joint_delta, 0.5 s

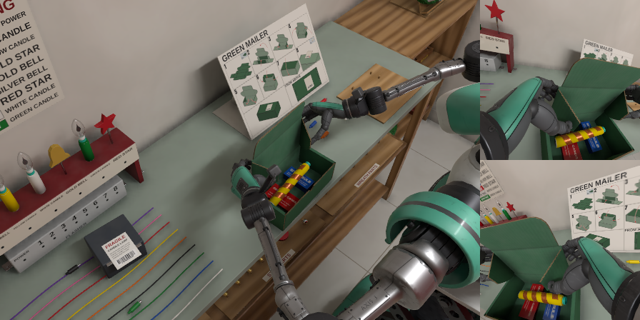R joints 92 53 -98 119 28 -29 124, 524 9 157, 8 81 -58, 100 -6 5, 62, tips 15 8 124, 21 85 125, 4 85 125, -12 86 121, -28 88 109. L joints 30 83 -33 118 97 -20 44, 515 205 158, 13 -80 -58, -99 -11 -6, 62, tips 15 -8 124, 21 -86 126, 4 -85 125, -12 -86 122, -27 -88 109. Torso joints 220. Base. Camera 9 809 1142, 45 -46 -76, -72 -69 0

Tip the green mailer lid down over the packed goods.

R499499501500498498501499t501500500i500500500m500500500r500500500l500500501 L499501498503493507514488t500493500i500506500m500507500r500507500l500507500 B500500500
